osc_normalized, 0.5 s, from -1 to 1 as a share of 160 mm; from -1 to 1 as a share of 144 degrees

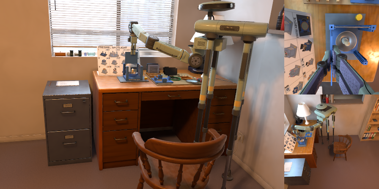R 839 -122 237, -1 0 -100, -67 75 0, 2. Base. Camera -252 1899 576, 41 -86 -31, -89 -45 5

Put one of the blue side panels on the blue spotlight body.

[0.003, 0.004, -0.061, 0.000, 0.000, 0.000, 1.00, 0.000, 0.000, 0.000]
